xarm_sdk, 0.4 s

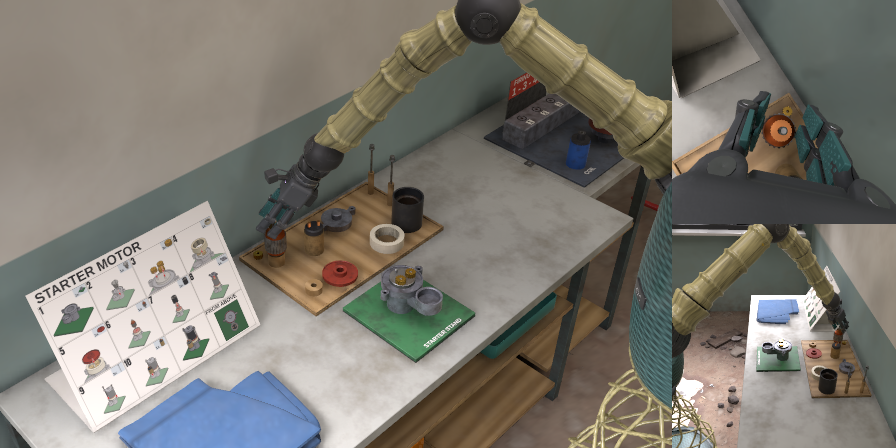R 925 -367 134, 54 0 -84, 0 -100 0, 46. Camera 689 1177 1358, 4 -78 -62, -100 -5 0
arm.set_servo_cartesian([925.5, -367.2, 134.0, 179.7, -32.9, 0.4])
arm.set_gripper_position(346)

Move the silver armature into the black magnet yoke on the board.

arm.set_servo_cartesian([924.9, -367.7, 133.4, 179.7, -32.9, 0.4])
arm.set_gripper_position(118)
